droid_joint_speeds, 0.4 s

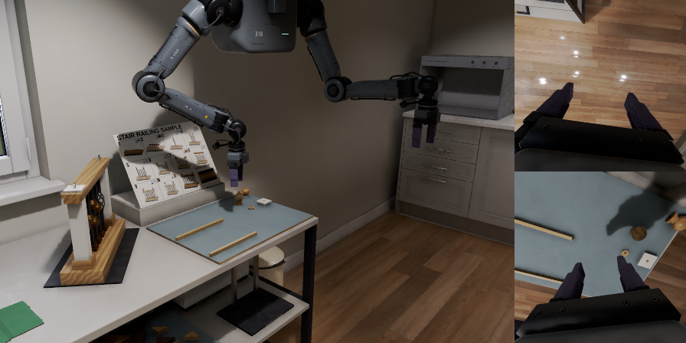R joints -22 41 -67 112 13 -66 25, 45 -146 154, 0 0 -100, -57 82 0, 60. L joints 22 4 8 79 2 -102 -11, 550 331 326, 0 0 -100, 0 100 0, 94. Torso joints 750. Camera 1301 -1176 698, -71 64 -30, 67 74 0

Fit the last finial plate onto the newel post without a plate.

[0.13, -0.73, -0.26, -0.65, 0.57, -0.02, 0.21, 0.36, 0.00, 0.00, 0.00, 0.00, 0.00, 0.00, 0.00, 0.00, 0.000]
